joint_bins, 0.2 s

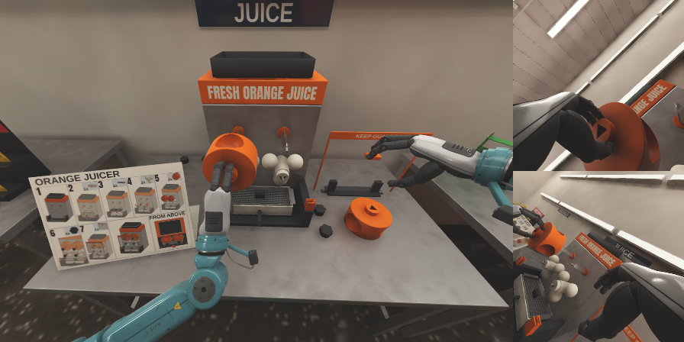R joints 28 41 16 122 79 -74 -14, 497 -279 341, 45 37 -82, 63 52 58, 63, tips 15 8 124, 24 85 125, 6 86 125. L joints 19 23 -53 123 -99 -57 90, 479 90 316, 100 1 -1, -1 0 -100, 36, tips 15 -22 124, 25 -73 125, 5 -72 125. Torso joints 279. Base. Head 3 39. Camera 165 4 594, 77 4 -63, 5 -100 0

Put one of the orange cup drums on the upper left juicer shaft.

128 128 128 128 128 128 128 166 128 128 128 128 128 128 128 128 128 130 127 129 126 129 129 129 56 128 128 128 128 128 128 128 128 128 128 128 128 128 128 128
